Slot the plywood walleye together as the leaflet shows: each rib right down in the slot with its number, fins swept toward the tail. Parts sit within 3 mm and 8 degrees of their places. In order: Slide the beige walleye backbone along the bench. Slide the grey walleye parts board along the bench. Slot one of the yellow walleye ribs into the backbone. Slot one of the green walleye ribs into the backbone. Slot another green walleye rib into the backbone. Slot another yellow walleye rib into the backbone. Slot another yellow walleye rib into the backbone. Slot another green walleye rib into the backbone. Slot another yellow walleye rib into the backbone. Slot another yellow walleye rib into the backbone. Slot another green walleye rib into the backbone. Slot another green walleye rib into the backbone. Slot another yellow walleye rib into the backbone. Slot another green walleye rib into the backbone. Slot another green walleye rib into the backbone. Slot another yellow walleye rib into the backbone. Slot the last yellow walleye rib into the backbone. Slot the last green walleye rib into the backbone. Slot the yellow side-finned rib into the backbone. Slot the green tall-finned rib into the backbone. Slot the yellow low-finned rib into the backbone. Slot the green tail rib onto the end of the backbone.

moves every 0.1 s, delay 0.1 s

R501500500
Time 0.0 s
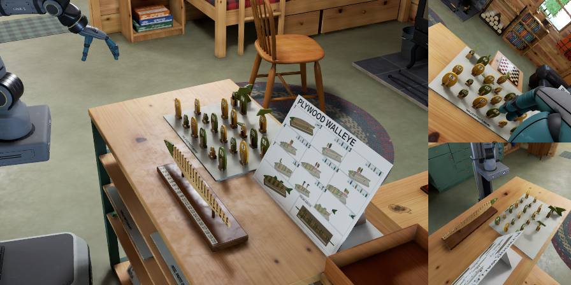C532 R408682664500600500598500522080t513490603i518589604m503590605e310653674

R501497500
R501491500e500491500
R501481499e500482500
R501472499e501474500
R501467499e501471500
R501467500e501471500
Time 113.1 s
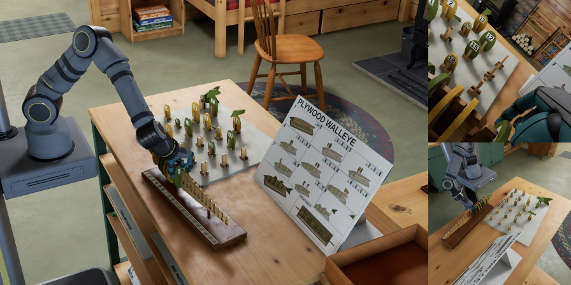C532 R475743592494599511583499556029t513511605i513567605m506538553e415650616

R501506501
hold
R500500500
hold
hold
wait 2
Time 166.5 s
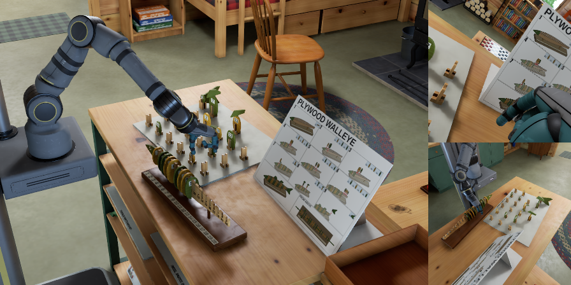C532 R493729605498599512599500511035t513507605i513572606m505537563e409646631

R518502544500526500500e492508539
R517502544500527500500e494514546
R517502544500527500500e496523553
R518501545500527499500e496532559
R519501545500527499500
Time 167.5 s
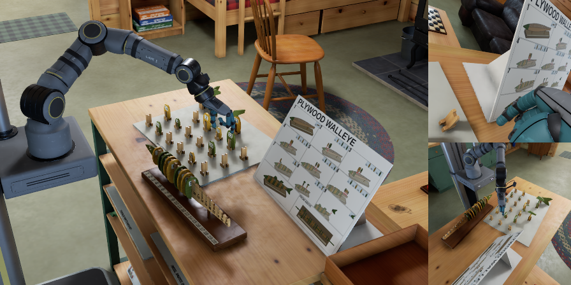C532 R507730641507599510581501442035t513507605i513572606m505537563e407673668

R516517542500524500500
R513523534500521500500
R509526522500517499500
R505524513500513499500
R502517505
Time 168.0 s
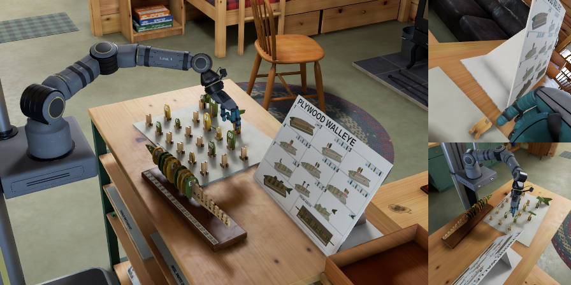C532 R513737655509599507561500421035t513507605i513572606m505537563e412689670

R501509502501504500500
hold
R500501499
R500500499500500500500
hold
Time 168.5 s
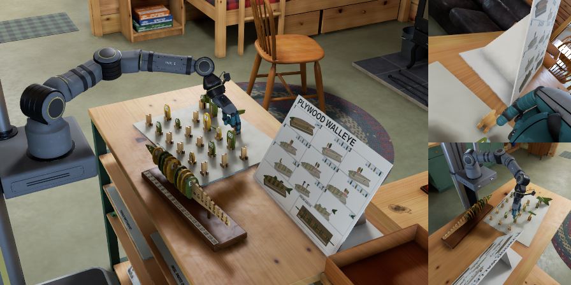C532 R513741656510599507557500418035t513507605i513572606m505537563e413690669

R500503499
R500511499
R500518498
R500522498
R500521498
R499518499e499513502
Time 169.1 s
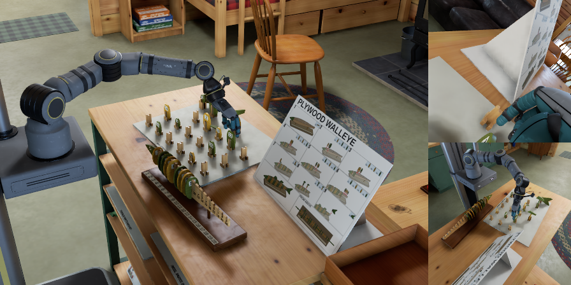C532 R513746656510599507557500418035t513507605i513572606m505537563e413693670

R500513499e500510501
hold
hold
hold
Rt500505500i500497500
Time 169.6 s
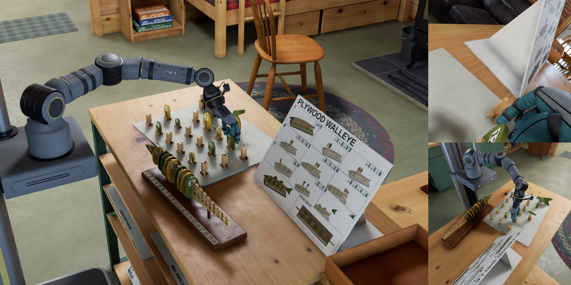C532 R513750656510599507557500418035t513507605i513572606m505537563e413695670

Rt500510500i500491500
Rt500510500i500490500
Rt500501500i500500499
Rt500505499i500497499m500500498
Rt501512498i501490498m500500497
Rt501518497i501484498
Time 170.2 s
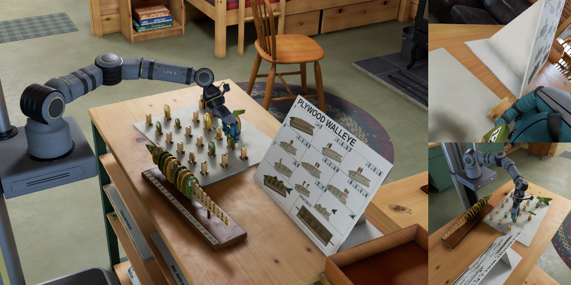C532 R513750656510599507557500418026t513512605i513565605m505537562e413695670

Rt501517497m500500497
Rt501522495i502482496m500500497
Ri502481495
Rm500500497
Ri502482496
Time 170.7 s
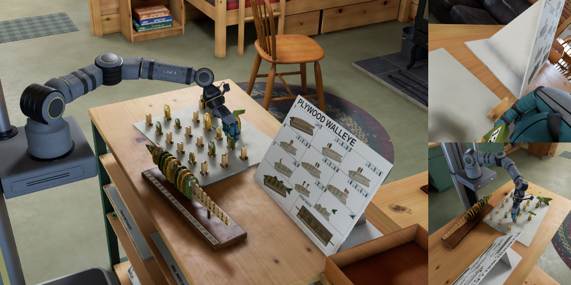C532 R513750656510599507557500418024t513513605i512563605m505537557e413695670

hold
Rm500500498
R500498499
R500488499
R500474499m500501498
R500456498500497500500
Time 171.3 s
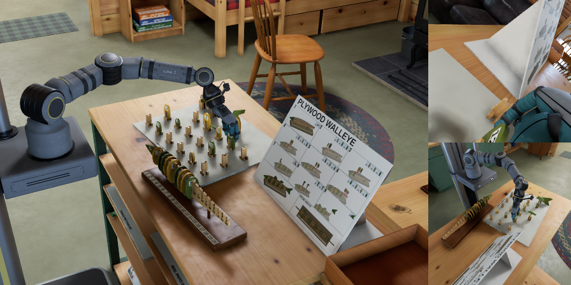C532 R513748656510599507557500418024t512514604i512564605m505537554e413694670

R499445496500493500500
R497441490500486500500
R494444481500481500500
R490454470500477500500e483455496
R487466461500475500500
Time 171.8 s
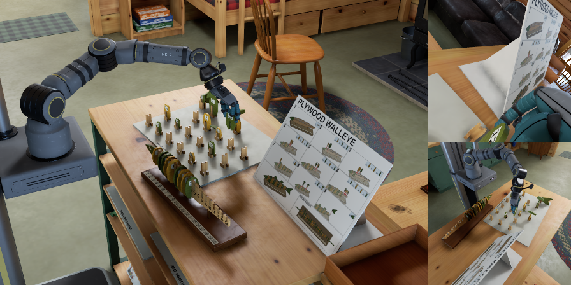C532 R511725650509599509573500432024t512514604i512564605m505538553e409679669

R485480455499475500500
R484489452499475500500
R484495451499475500500
R484498452500475500500
R485499452500475500500
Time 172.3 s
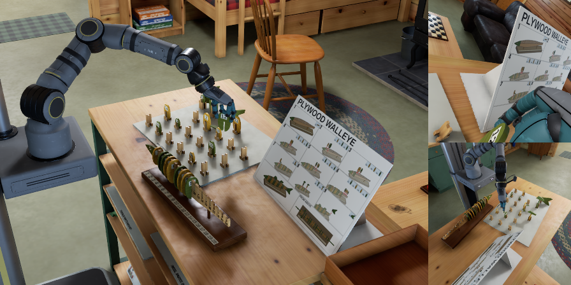C532 R505721633506599511590500457024t512514604i512564605m505538553e405659659

R485500453500475500500
R485499454499474500500
R485499454499474500500
R485498454500474500500e505484454
R485498454500474499500e508491460
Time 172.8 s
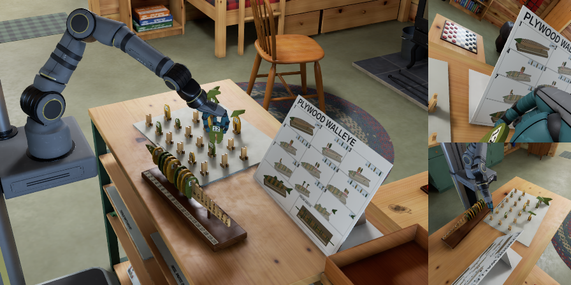C532 R499721613501599512600500493024t512514604i512564605m505538553e406646638

R485498454500474499500
R485498453500474499500
R484498452500475500500
R484499450500475500500
R484499450500475500500
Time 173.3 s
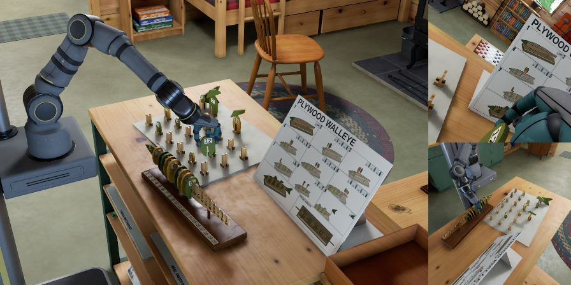C532 R492721594498599512596499528024t512514604i512564605m505538553e411647625

R484501450500476500500
R484502453500478500500
R486505458500481500500
R489509468500485500500
R492512477500489500500
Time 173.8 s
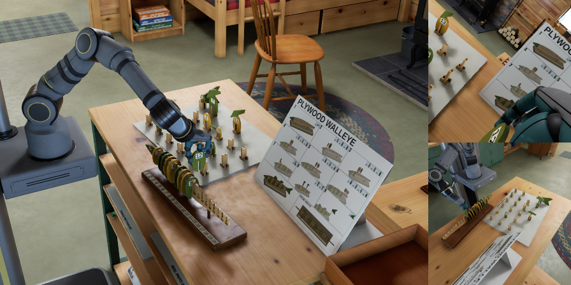C532 R487722578495599511585499553024t512514604i512564605m505538553e418653613

R496510487
R498506494500497500500
hold
hold
R500500500
hold
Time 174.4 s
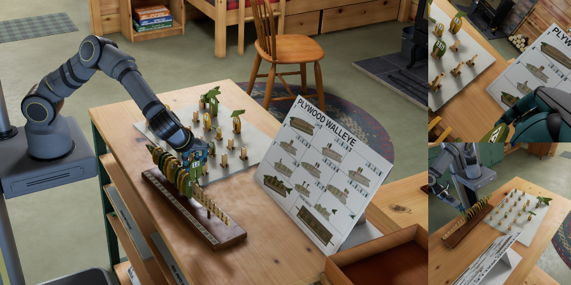C532 R486724575495599511583499556024t512514604i512564605m505538553e420655610

R500501500
R500503500501500500500
R500505500
R500506500
R500507501501500501500
R500507501
R500507501
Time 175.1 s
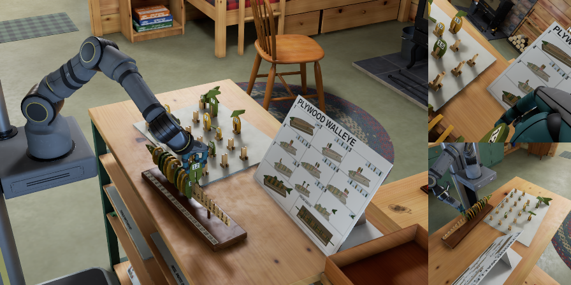C532 R486727575494599512583498556024t512514604i512564605m505538553e421656609

R500507500
R500507500
R500507500
R500507500i503481495
R500507500
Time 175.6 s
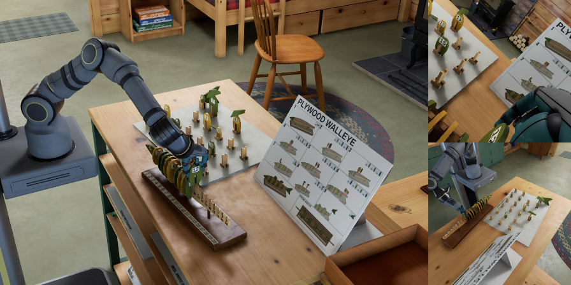C532 R486730575494599512583498556024t512514604i512564605m505538553e422657608

R501507500
R501507501
R501507501e504505502
R500507501
R500507500
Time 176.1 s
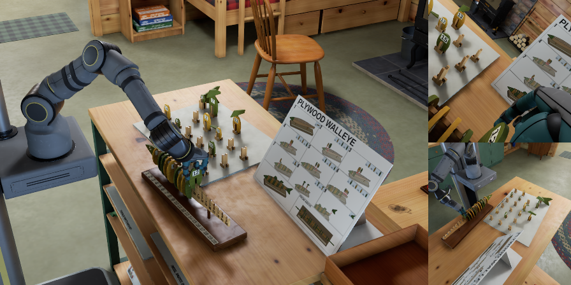C532 R486732575494599512583498556024t512514604i514564605m505538553e423659609

R500507500
R500507500
R500507500
R500506500
R500506500
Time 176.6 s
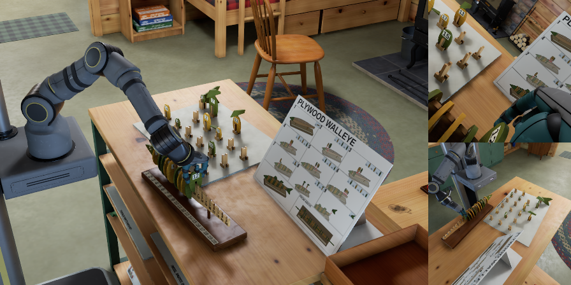C532 R486736575494599512583498556024t512514604i514564605m505538553e423660608

R500505500
R500505501
R500505501
R500506501
R500507500
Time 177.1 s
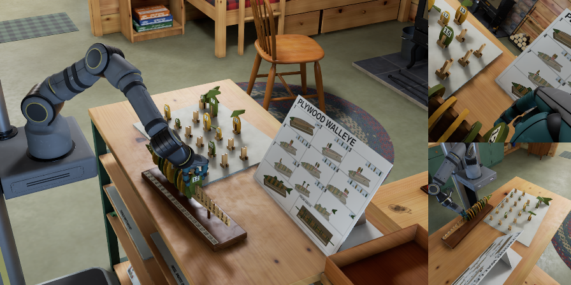C532 R486738575494599512583498556024t512514604i514564605m505538553e424661608

R500507500
R500507500t503520496
R500506500
R500507500
R500507500
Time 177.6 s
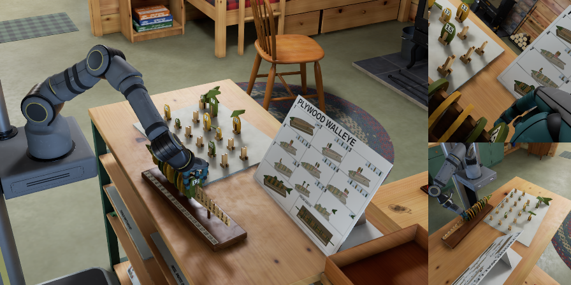C532 R486740575494599512583498556024t513514604i514564605m505538553e425662608

R500507501
R500507501
R500507501
R500507500
R500506500
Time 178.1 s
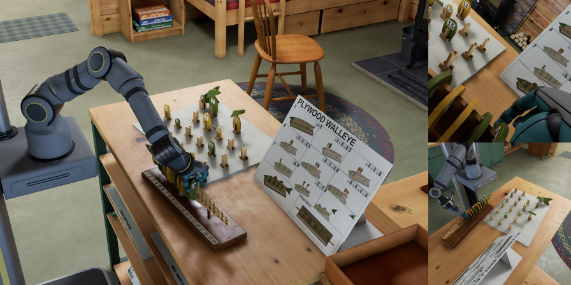C532 R486743575494599512583498556024t513514605i513564605m505538553e425663607

hold
hold
R500500500
hold
hold
R500500501
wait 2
Rt502517497i501485497
Rt501507499i500494499
Rt500499500i500501500
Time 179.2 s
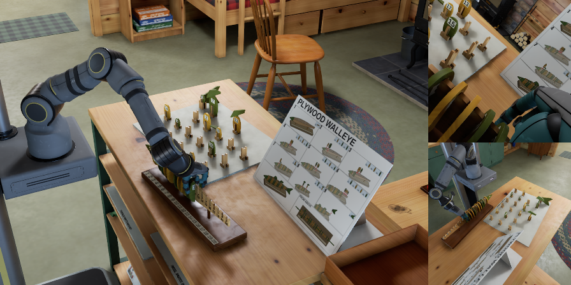C532 R486744575494599512583498556024t513514605i513564605m505538553e425663607

Rt500499500
Rt500498500i501501500
Rt500498500i500502500
Rt500495500i500505500m500500501
Rt500494500i500507500m500499504
Ri500505500m500500505
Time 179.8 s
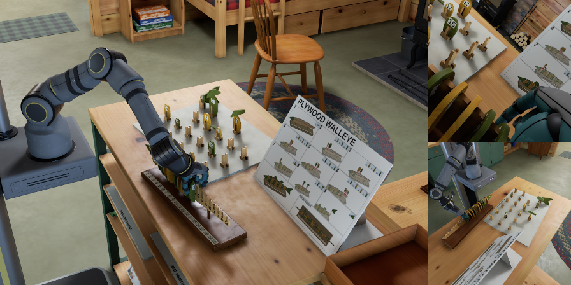C532 R486744575494599512583498556033t513508605i513570605m505537554e426663607

Rt500498500m500500505
Ri499500500m500500505
Rm500500504
Rm500499504
hold
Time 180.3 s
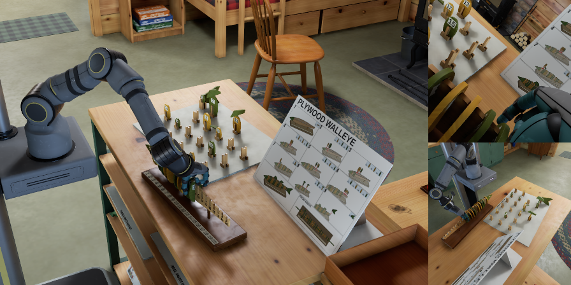C532 R486744575494599512583498556035t513506605i512572605m505536562e426663607

hold
R500487500
R500474502500499500500t500502500i500497500
R498460510500496499500i500496500
R496456521500493499500t500509500i501490500m500500498
R491465539500488499500t500499500i500499500m500501500
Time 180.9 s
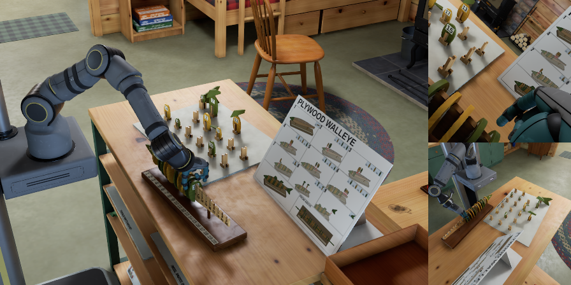C532 R485734577494599512581498559031t513508605i513568605m505536562e422658609

R488477554500484500500t500501500
R485490566500481500500i500504500m500500501e481478528
R485496570500479500500e482482528
R484500572500478500500i500501500e482484526
R484501572500476499500e483486523
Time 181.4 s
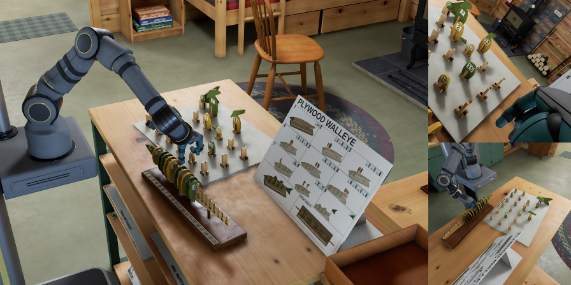C532 R480729601492599510564498577030t513509605i513569605m505537562e414649619

R484501572500476499500e483488521
R483501571500475499500
R483501571500475500500
R484501571499475499500
R484501571500475499500
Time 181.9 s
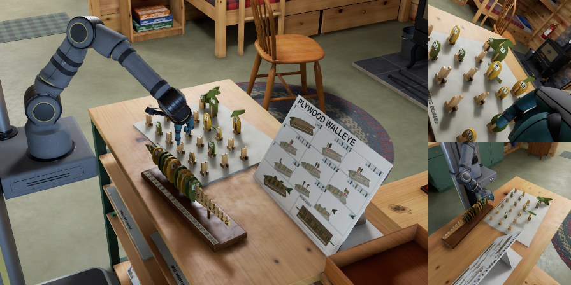C532 R473729629491599506535498594030t513509605i513569605m505537562e408645627

R484501571500475499500
R484502570500475499500
R484501570500475499500
R484501570500475499500e499505523
R484501571500475499500
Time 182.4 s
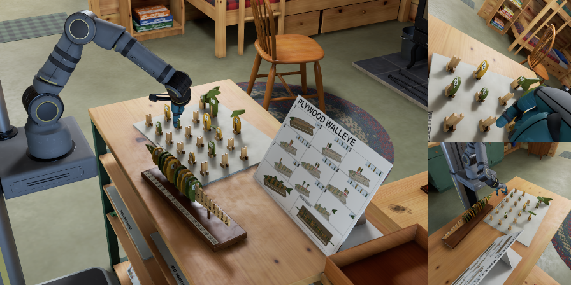C532 R467730654491600503505498600030t513509605i513569605m505537562e406645634

R483502571500475499500
R483502571500476499500
R483501571500476499500
R483502571500477499500
R484506569500478499500
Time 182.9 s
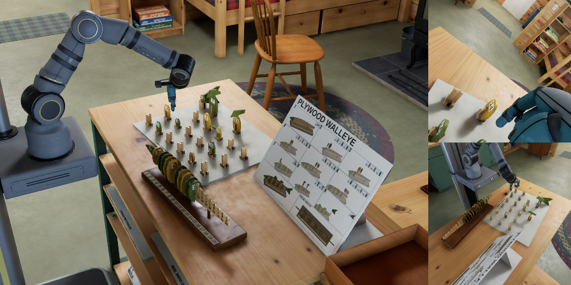C532 R461730682492600499472499596030t513509605i513569605m505537562e407650644

R485511565500480499500
R488520553500483499500e509528529
R491527540500486499500
R494530524500489500500
R497527512501492500500
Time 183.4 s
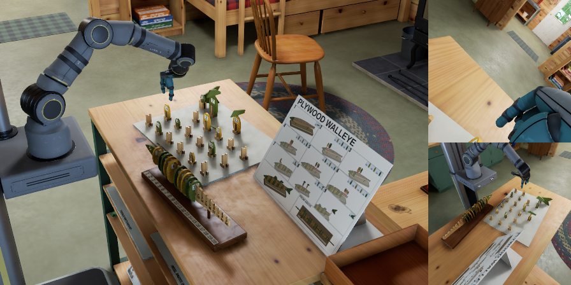C532 R455738706494600496447500585030t513509605i513569605m505537562e411660654

R499519504501495500500
R500510501
hold
hold
hold
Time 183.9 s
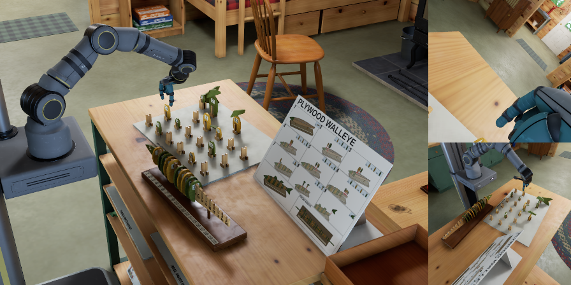C532 R455743707494600497444499583030t513509605i513569605m505537562e413664656

hold
hold
R500499498
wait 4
R501507499
R501514499499500500500
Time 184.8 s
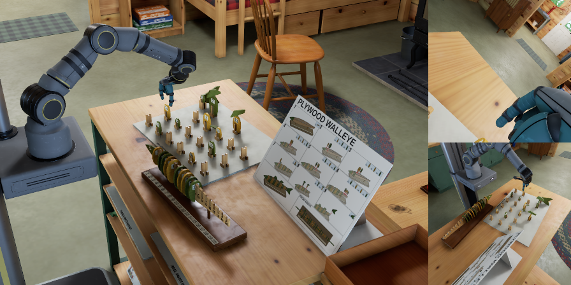C532 R455743707494600497444499583030t513509605i513569605m505537562e413663656

R501520499
R501521500
R501518500
R501514499
R501508499
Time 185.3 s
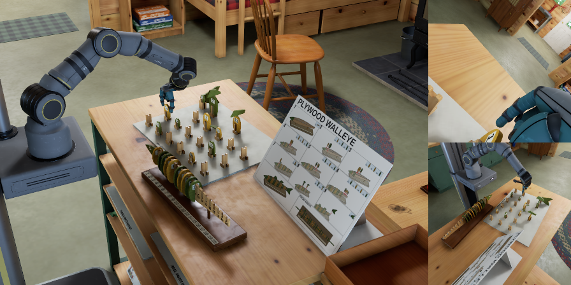C532 R455751707494600496444500583030t513509605i513569605m505537562e415667657

R500504499
hold
Rt500503500i500497500
Rt500508500i500491500
Rt500502500i500498500
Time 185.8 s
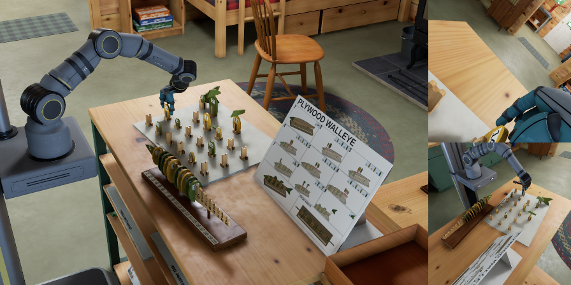C532 R455752707494600496444500583027t513512605i513566605m505537562e415667657

Rt500508499i501492499m500500499
Rt500503500i500497500m499500500
Rt500504500i500496500m499500500
Rt500504500i500496500
Rt501512498i501488498m501500498
Rt501519495i502482495m501500497
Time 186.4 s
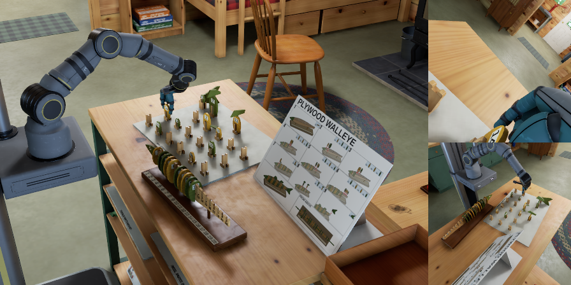C532 R455752707494600496444500583021t513516605i513562605m505536562e415667657

hold
Rt501520495i502480495m500500497
Rm500500497
hold
Rm500500497
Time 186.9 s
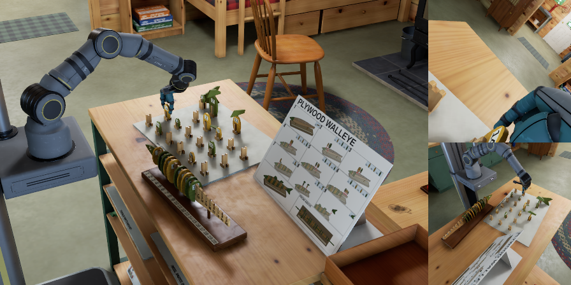C532 R455752707494600496444500583019t513517604i512561605m505536557e415667657

hold
hold
R501488499m500500498
R501473499
R501455498500503499500
R501442495500506499500
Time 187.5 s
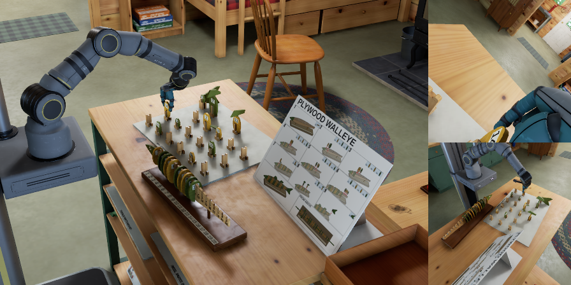C532 R455746707494600496444500583019t513517604i512561605m505537554e413664656

R504438484500511500500m500501499e480466484
R507439472500515500500
R511453455500517501500
R514468443500519501500
R517483434500520501500
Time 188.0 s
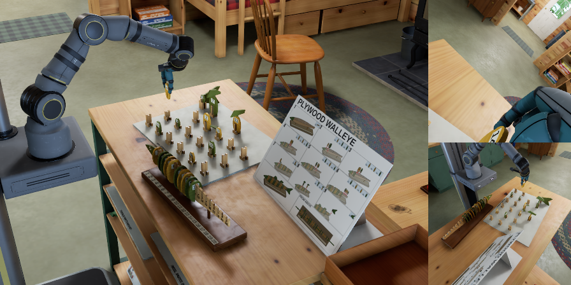C532 R458725695494600497461500592020t513517604i512561605m505538553e406651647

R519492430500521500500
R519497428500521500500
R519499428500522500500
R518500428500522500500e497491480
R518500428500523501500
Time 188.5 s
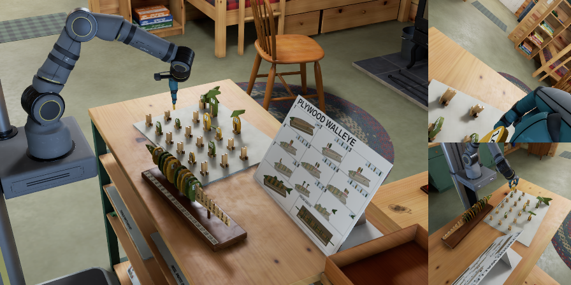C532 R466723667493600500489500599020t513517604i512561605m505538553e404645636

R518500428500523500500
R519500428500523500500
R519500428500523500500
R519500428500523500500
R518500428500524500500
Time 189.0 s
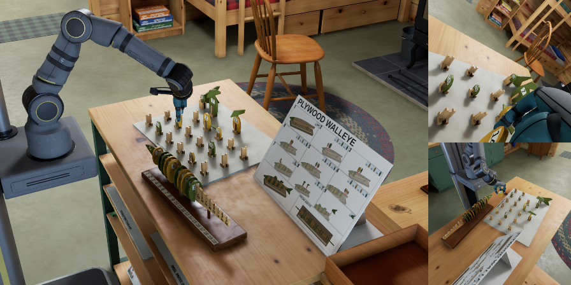C532 R474723636494600503524499597020t513517604i512561605m505538553e405644629

R518500428499524500500
R518500428499523500500e515508486
R518500428500523500500e518511485
R519499428500522500500
R519499428500522500500
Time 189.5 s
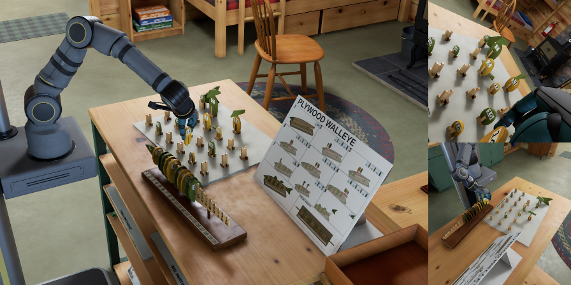C532 R480723611494600504550499586020t513517604i512561605m505538553e411647623

R518499428500522500500
R518500428499521500500
R518501430500520500500
R517501433500518500500
R515503439500516500500e518524473
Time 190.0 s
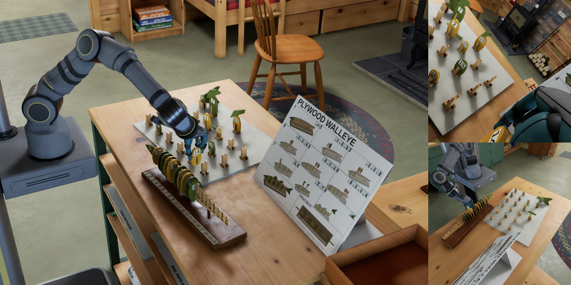C532 R487723583495600506572499569020t513517604i512561605m505538553e419654612

R513505448499514499500t500520495
R510510461499511499500
R507513473499508499500
R504511485
hold
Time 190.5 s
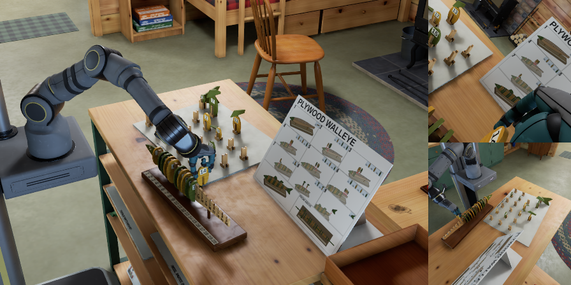C532 R491726567496600506582499558020t511517604i512561605m505538553e424662604

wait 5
R500500501
hold
hold
hold
R500500501
R500502501501501501500
R500504501502502501500
